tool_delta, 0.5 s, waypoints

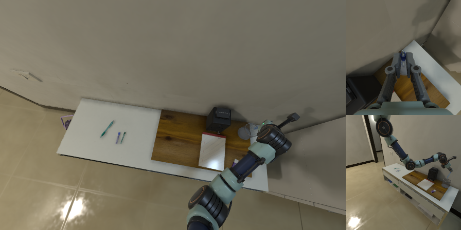R 455 608 190, 52 70 48, 65 3 -76, 10. Base. Camera 866, 0 93 36, 100 0 0

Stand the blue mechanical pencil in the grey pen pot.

R451510574500503500490 B500500500
